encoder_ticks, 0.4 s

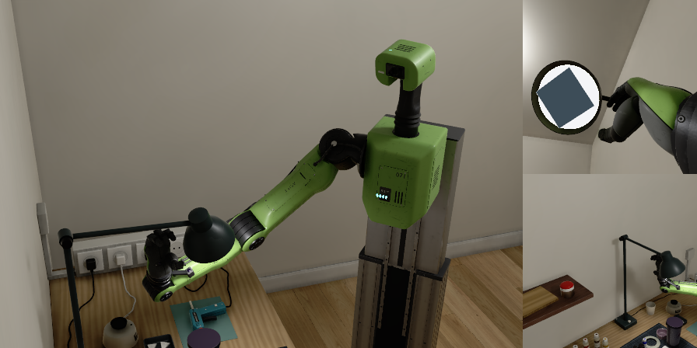R joints 37 33 38 90 87, 577 -379 1267, 48 76 44, -10 -45 89, 48, tips 15 16 124, 21 79 125, 4 78 126, -12 79 122. Torso joints 826. Camera 1686 409 2162, -79 -40 -46, -46 89 1
2466,2424,2482,3070,3041,48,15,16,124,21,79,125,4,78,126,-12,79,122,826

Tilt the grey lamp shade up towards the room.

2458,2389,2486,3088,3070,48,15,16,124,21,79,125,4,78,126,-13,79,122,826
